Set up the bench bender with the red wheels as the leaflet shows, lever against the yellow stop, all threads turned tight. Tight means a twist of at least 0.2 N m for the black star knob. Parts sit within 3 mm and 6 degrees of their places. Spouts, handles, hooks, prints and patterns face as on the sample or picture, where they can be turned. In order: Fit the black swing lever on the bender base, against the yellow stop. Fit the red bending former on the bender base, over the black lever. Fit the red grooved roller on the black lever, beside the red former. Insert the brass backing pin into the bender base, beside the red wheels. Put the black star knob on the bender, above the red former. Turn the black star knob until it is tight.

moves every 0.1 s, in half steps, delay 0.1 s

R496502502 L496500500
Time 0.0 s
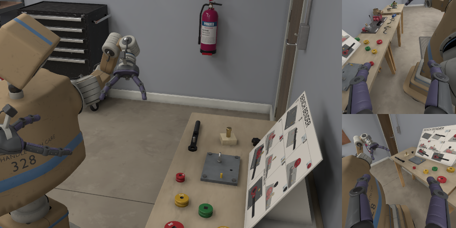C526 R429613455561530574569527432126t500426646i500574647e363628370 L463626549498550413400504505126t500575646i500426647e430638634

R496494502 L496494502e514476504
R494482501e510494503 L496484502e495456505
R494466501e508480503 L494468501e487436507
R494454501e509468505 L494456501e495428505
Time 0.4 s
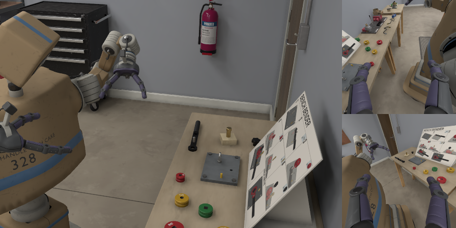C526 R429610455561530574569527432126t500426646i500574647e363627370 L463624549498550413400503505126t500575646i500426647e427635634

R494446503e513460506 L496446502e503422506
R496456504e512468503 L498456502e508430503
R496464502e508476503 L498464502e514440504
R496464502e506476503 L496466502e514442504
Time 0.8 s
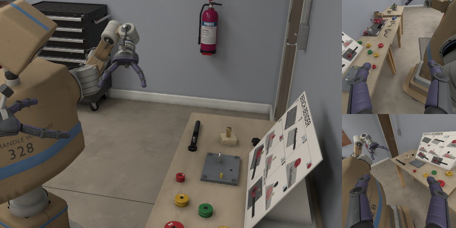C526 R429600455561530574569527432126t500426646i500574647e364617370 L463614549497550414400503505126t500575646i500426647e422623635

R496462502e506472503 L496462502e512438503
R494466501e506476503 L496466502e514442504
R494470501e506482503 L496470500e518446504
R496468502e508478503 L496468500e518442504
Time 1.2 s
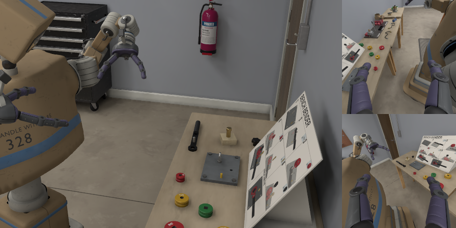C526 R429592455561530574569527432126t500426646i500574647e363610371 L463606549498550413400503505126t500575646i500426647e419613635

R496464502e506476503 L496464502e514436504
R496470502e504478502 L496470502e510436503
R496484500e504492502 L496486502e512448503
Le520468500
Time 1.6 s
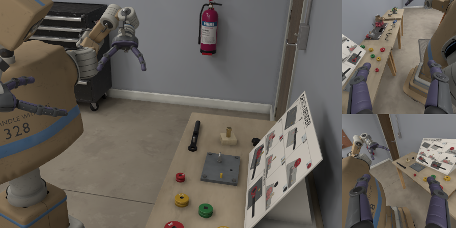C526 R429586455561530574569527432126t500426646i500574647e363603371 L463600549497550413400503505126t500575646i500426647e416603635

hold
L498498502
hold
hold
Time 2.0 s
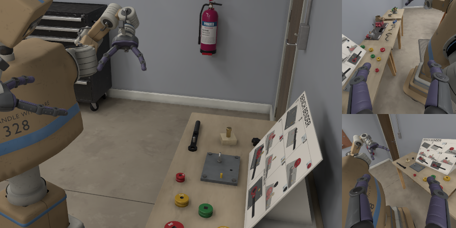C526 R429586455561530574569527432126t500426646i500574647e363602371 L463600549498550413400503505126t500575646i500426647e415601635

B504500497
B512499492
R498500500 B522498485
B532498478
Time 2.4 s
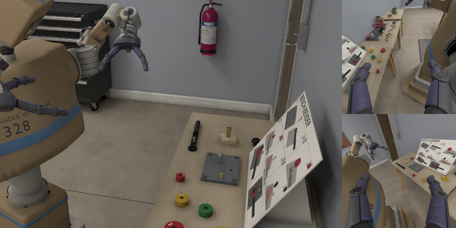C526 R431586453562530572567527431126t500426646i500574647e363602370 L466599546496550413400504506126t500575646i500426647e418601634

B538497474
B541497472
B542497471
B539497473
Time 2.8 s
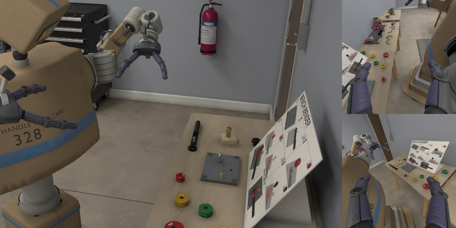C526 R440586438568530567562527426126t500426646i500574647e366602363 L483600529489550414401503514126t500575646i500426647e440601621

B531497479
B523498485
B512499492
hold
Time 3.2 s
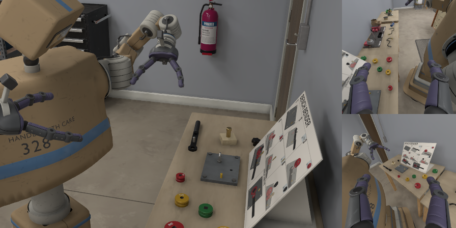C526 R446586427572530563557527423126t500426646i500574647e367602355 L494600515484550415402503520126t500575646i500426647e458601609

hold
hold
hold
hold
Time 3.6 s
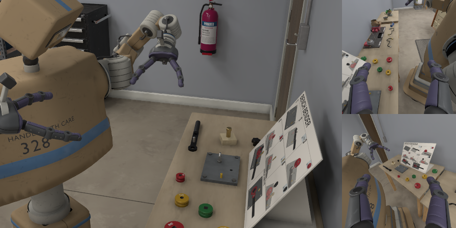C526 R446586428572530563557527423126t500426646i500574647e367602355 L493599515484550415402504520126t500575646i500426647e459601608

hold
hold
R496502504 L496500502
R496502502 L500502500502496504500
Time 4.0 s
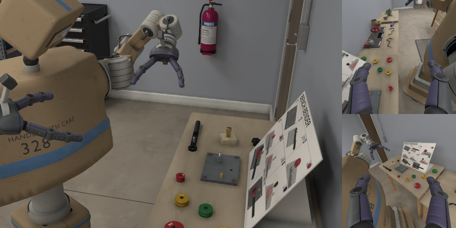C526 R446586428572530563557527423126t500426646i500574647e367602355 L494600515484550415402503520126t500575646i500426647e460601608

L510504501503490512500
L522508505505482525500e528462499
L536514506508472537500e529452497
L549522510511460546500e531448496
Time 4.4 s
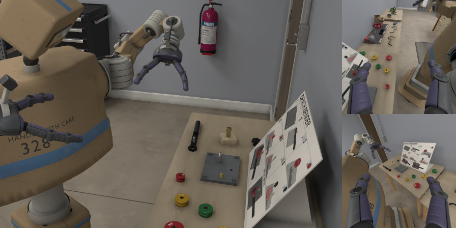C526 R446586428572530563557527423126t500426646i500574647e367603355 L498601515486550415401489510126t500575646i500426647e460598608

L561532515514450554500e533442492
L574546523519440565500e539434492
L579562533522430569500e542430487
L581578548526422571500e546430481
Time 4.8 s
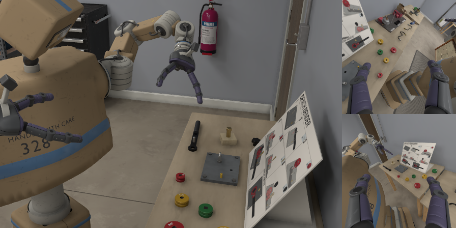C526 R446587428572530563557527423126t500426646i500574647e367603355 L513609519495556418420449470126t500575646i500426647e461588607

L583594568530414574500e553426476
L572602587534410570500e558430472
L564610608538402567500e562432467
L548610624542400557500e565440461
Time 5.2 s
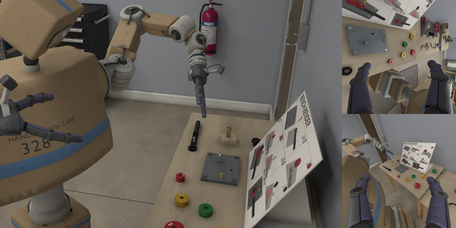C526 R446586428572530563557527423126t500426646i500574647e367603355 L531631535508575434491435424126t500575646i500426647e466573603

L533604645547400550500e569446458
L518588653550404540500e572454456
L506570658551408532500e572462454
L496552657550416522500e570470454
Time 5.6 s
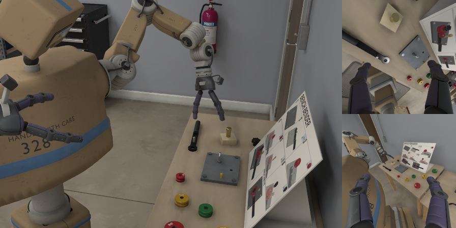C526 R446586428572530563557527422126t500426646i500574647e367603355 L539652566511595472566472430126t500575646i500426647e475561595

L489534648549426514500e566476455
L485516631545438507500e561482459
L483504611540450503500e555488462
L486496589532462500500e546494467
